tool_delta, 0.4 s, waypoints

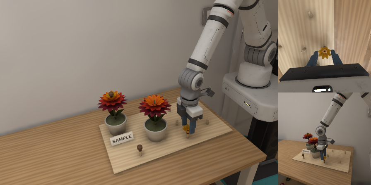R 157 577 635, 1 100 0, 37 0 -93, 44. Camera 1449, -4 53 85, 100 8 0

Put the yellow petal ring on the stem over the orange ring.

R483490382500499453499
